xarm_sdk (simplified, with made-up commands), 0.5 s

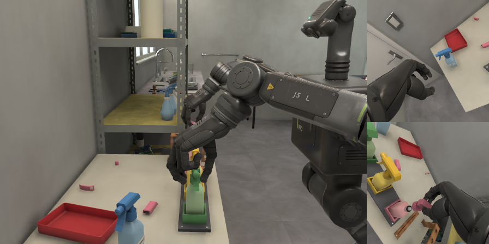R 428 -240 248, 10 -23 -97, 92 39 0, 13, tips 14 32 124, 24 59 125, 6 61 125, -10 43 56, -22 42 51. L 432 331 289, 0 0 -100, -100 0 0, 27, tips 15 -26 125, 24 -68 126, 6 -68 125, -10 -41 66, -21 -39 59. Base. Camera 441 914 564, 2 -96 -26, -100 -2 0
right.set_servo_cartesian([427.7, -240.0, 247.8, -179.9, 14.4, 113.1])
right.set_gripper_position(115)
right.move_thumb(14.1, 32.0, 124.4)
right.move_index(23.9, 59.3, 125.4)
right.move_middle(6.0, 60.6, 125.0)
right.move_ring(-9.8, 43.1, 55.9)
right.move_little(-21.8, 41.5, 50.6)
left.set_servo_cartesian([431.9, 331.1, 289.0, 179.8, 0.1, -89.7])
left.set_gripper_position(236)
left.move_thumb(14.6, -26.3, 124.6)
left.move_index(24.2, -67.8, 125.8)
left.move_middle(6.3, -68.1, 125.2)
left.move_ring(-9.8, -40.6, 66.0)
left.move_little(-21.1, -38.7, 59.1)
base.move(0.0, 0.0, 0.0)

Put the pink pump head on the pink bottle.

right.set_servo_cartesian([423.8, -242.6, 249.1, -180.2, 14.3, 113.0])
right.set_gripper_position(2)
right.move_thumb(15.8, 49.1, 119.2)
right.move_index(22.3, 50.4, 122.4)
right.move_middle(5.6, 53.7, 122.3)
right.move_ring(-10.1, 42.6, 55.8)
right.move_little(-21.3, 41.1, 50.8)
left.set_servo_cartesian([427.8, 328.5, 291.7, 180.1, 0.3, -89.7])
left.move_thumb(14.6, -25.5, 124.6)
left.move_index(24.2, -68.2, 125.6)
left.move_middle(5.8, -68.0, 125.6)
left.move_ring(-9.8, -40.5, 65.8)
left.move_little(-20.7, -38.8, 58.9)
base.move(-0.8, -0.5, 0.0)
